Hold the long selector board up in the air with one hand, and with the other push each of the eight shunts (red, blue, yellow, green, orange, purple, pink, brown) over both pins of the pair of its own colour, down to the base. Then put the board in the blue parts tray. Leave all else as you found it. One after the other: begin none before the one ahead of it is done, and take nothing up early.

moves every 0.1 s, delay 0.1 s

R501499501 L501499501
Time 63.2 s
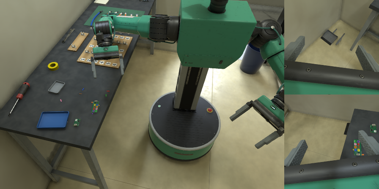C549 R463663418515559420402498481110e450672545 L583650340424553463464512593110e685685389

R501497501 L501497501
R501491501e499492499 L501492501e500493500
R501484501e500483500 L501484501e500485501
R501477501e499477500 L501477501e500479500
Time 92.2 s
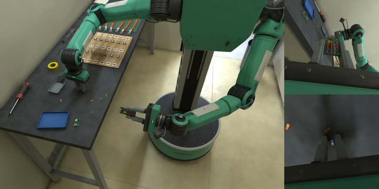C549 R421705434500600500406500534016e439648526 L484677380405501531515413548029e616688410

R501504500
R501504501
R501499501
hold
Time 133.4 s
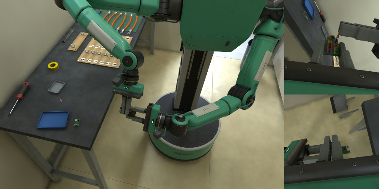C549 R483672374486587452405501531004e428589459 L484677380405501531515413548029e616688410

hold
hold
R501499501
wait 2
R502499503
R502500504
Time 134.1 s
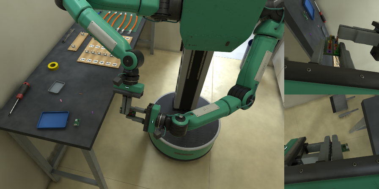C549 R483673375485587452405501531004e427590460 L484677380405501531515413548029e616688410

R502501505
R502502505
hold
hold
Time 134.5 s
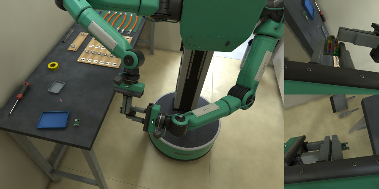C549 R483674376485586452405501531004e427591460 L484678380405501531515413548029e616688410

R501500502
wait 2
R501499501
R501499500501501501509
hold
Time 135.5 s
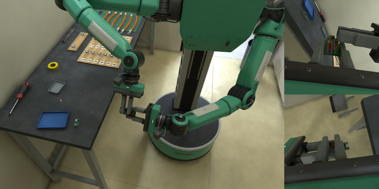C549 R483673375485587453405501531013e427590459 L484677380405501531515413548029e616688410

R500498496500500500487
R501500499
R501501501
R501501502
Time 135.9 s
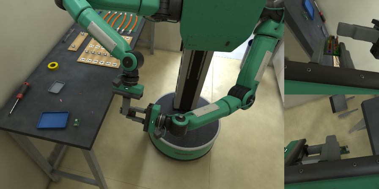C549 R482673373485587453405501531000e428589459 L484677380405501531515413548029e616688410

R502501503
R503501505
R503502506
R502502507
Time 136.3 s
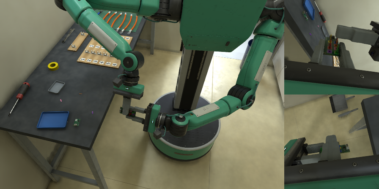C549 R483674375485587452405501531000e428590459 L484678380405501531515413548029e616688410

R502503507
R502502505
hold
R502501503
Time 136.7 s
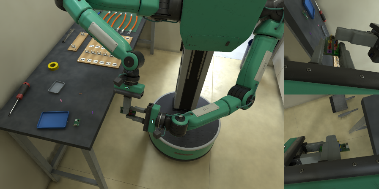C549 R483675376485586452405501531000e427591459 L484678381405501532515413548029e616688410

hold
R501500503
R500497498
R497494493
R488493493
R479493497
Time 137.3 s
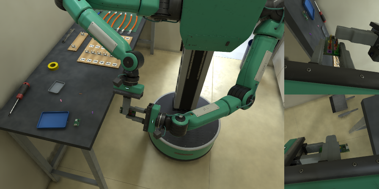C549 R482674374485587452405501531000e428590459 L484677380405501531515413548029e616688410

R468494503
R461495508500499501526
R457500514501495504500
R456505518502491507500
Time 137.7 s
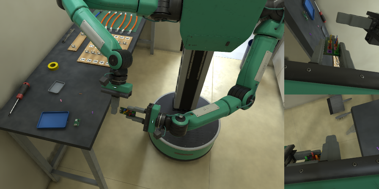C549 R469672375485587453405500531006e424597472 L484677380405501531515413548029e616688410

R458515525506487508500
R461524530512484507500e502549539
R468533532519483503500e503522518
R474541531526482499500
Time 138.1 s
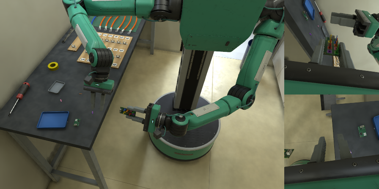C549 R451678384485590458401490512026e422620493 L484677380405501531515413548029e616688410

R482546526529483495500
R487547521528486492500
R493535512517492495500
R498521506506497498500
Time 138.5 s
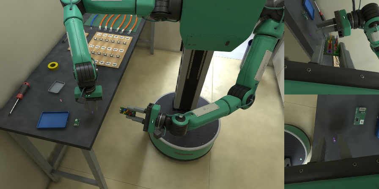C549 R441698395498600495401497484026e422610484 L484678380405501531515413548029e616687410

R501509504
hold
hold
hold
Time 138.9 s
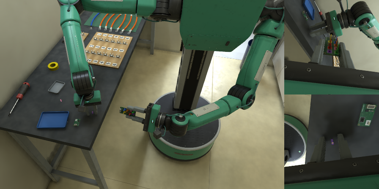C549 R440704397500600500402500482026e422606478 L484677380405501531515413548029e616688410

hold
hold
R501500501500500501490
R502502500500499501500
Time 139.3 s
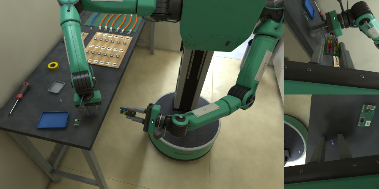C549 R440704397500600500402500481026e422606478 L484678380405501531515413548029e616688410

R502503499500498500500
R501504500
R501504501
R501504501e502492489
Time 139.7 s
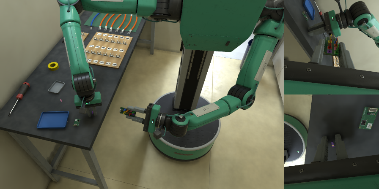C549 R441706396500600500402500480016e422604476 L484677380405501531515413548029e616687410

R501498501e500500498
Re500502500
hold
hold
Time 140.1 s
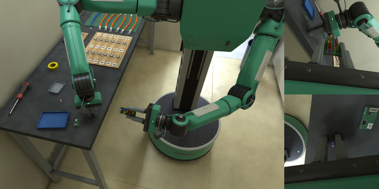C549 R441706396500600500402500480016e423604475 L484677380405501531515413548029e616687410

hold
hold
R501499502
hold
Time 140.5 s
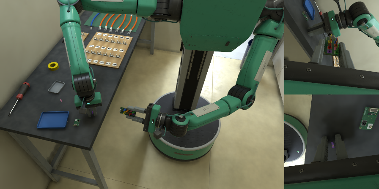C549 R441706396500600500402500480016e423604475 L484677380405501531515413548029e616688410

R501499502
R501499502500500500490
hold
hold
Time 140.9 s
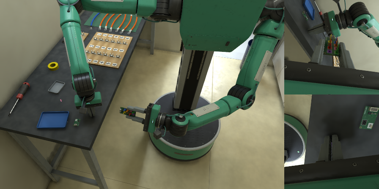C549 R441706397500600500402500480004e422604476 L484677380405501531515413548029e616688410

hold
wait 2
R502488499
R504476497498501501500
R510461490491505503500
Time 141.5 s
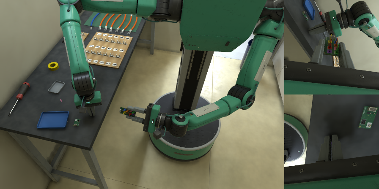C549 R441703396500600500402500480004e422604476 L484678380405501531515413548029e616688410

R516452482483509506500
R523449475478511507500
R529453471476513506500
R535458468477514503500
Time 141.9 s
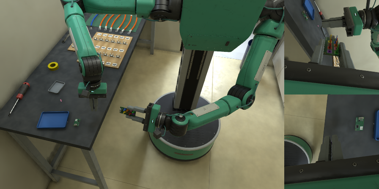C549 R448684387490596475401489495004e422612486 L484677380405501531515413548029e616688410

R539463468481514500500e502467471
R544470471486514497500e505458460
R549478475490513494500
R553488481494512493500
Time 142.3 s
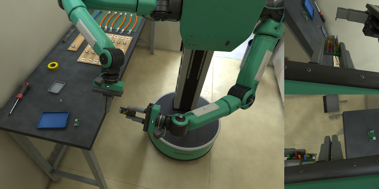C549 R466670374483587454402491519004e423599475 L484677380405501531515413548029e616687410

R554498488497510493500
R544504496499506495500
R529506502
R513503503500501499500
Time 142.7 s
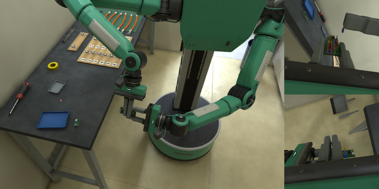C549 R486670369484587453405500531004e431584454 L484678380405501531515413548029e616687410

R504500502
hold
hold
R501506500
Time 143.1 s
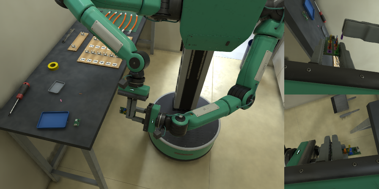C549 R488670370485587453405500531004e432583451 L484677380405501531515413548029e616687410

R501512500500500499500
R501511502e504497493
R501506503e506491494
R503502505e503496497
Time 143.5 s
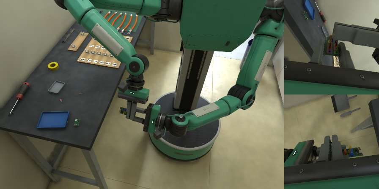C549 R488675370486587453405501531004e433583449 L484678380405501531515413548029e616687410

R503502506e500502499
Re500502499
R501500502
hold
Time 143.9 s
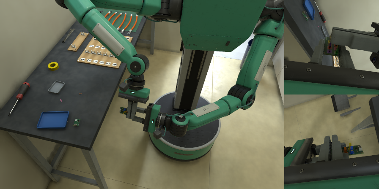C549 R488676371486587453405501531004e433582449 L484678380405501531515413548029e616687410

hold
R502499502501500501500
R502500504
R502501505
R502502505
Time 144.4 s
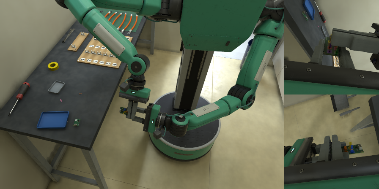C549 R489676372485587454405500531004e433582448 L484677380405501531515413548029e616687410

hold
hold
hold
R501499501
R501498501500500500509
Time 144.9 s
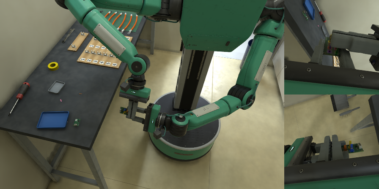C549 R489677372485587454405500531004e433582448 L484678380405501531515413548029e616688410

hold
R501499500
hold
hold
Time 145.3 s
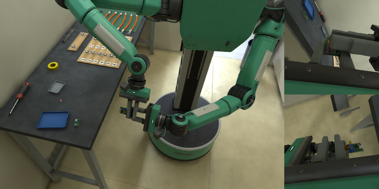C549 R489677372485587454405500531013e433582448 L484677380405501531515413548029e616687410

R500496498
R499494495
R499496495
R500499497499499500487
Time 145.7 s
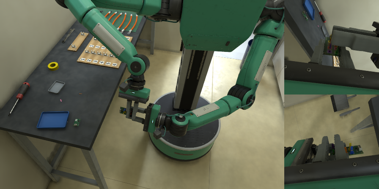C549 R488675371485587454405500531013e434582448 L484677380405501531515413548029e616687410

R501500499
R501501501
R501501502
R502501503
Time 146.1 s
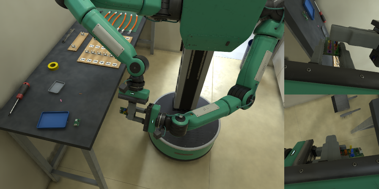C549 R488676370485587453405501530000e433582448 L484677380405501531515413548029e616687410

R503501505
R503502506
R502503507
R502503507
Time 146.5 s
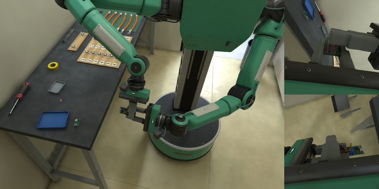C549 R489677371485587453405501530000e433583448 L484678380405501531515413548029e616688410

R502502505
hold
hold
R500497498
R496494493
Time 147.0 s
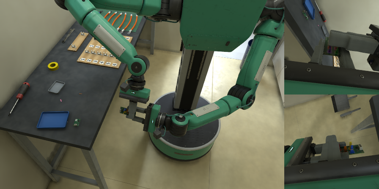C549 R489678372485587452405501530000e433583448 L484678381405501531515413548029e616688410

R488492492
R479492496
R468494503
R460495508500500501526
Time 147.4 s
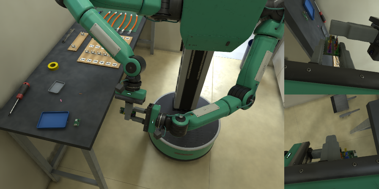C549 R483675369485587453405500530000e431583452 L484677380405501531515413548029e616687410

R454498514500496502500
R453500518500492504500
R456503521501489505500
R460505522502488506500
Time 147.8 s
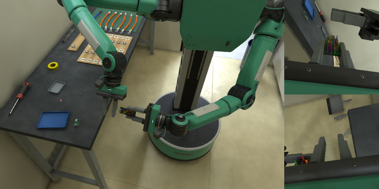C549 R464675374486587452403498525026e424596475 L484677380405501531515413548029e616687410

R460507524504487506500e504583552
R455510528507485507500
R450512533510483508500
R450512533512482507500
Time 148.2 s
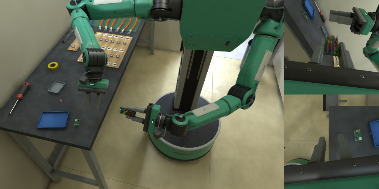C549 R445678384489588455401489504026e425630499 L484677380405501531515413548029e616687410

R450514534515482505500
R450515534518483503500
R451517533519483501500
R453519532519484499500
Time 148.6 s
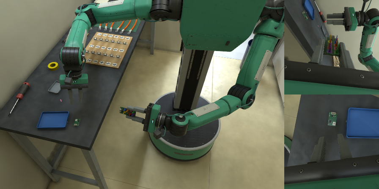C549 R423685398493596472404486474026e428639507 L484677380405501531515413548029e616687410

R454524532518485499500
R458530531515487499500
R468530524510491499500
R481524515505496500500
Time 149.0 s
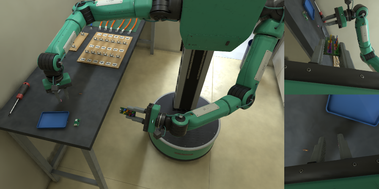C549 R404696412500600496413498451026e426634505 L484677380405501531515413548029e616687410

R493515507e497491495
R499506502e498493497
hold
hold
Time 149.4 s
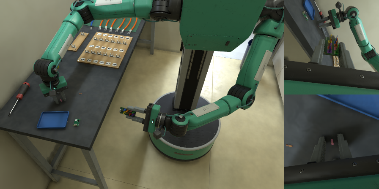C549 R398704415500600500414500448026e426631503 L484677380405501531515413548029e616687410

hold
R500487504
R498475508500500501500
R494468516
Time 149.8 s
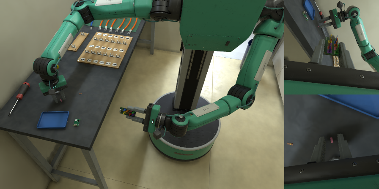C549 R398701416500600500414500448026e426632504 L484678380405501531515413548029e616687410

R490469523
R491486520
R495503512
R498507505
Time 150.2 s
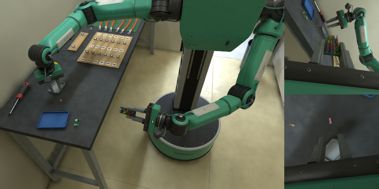C549 R394692423499600500414499448026e429637511 L484677380405501531515413548029e616687410

hold
hold
hold
hold
R505502493
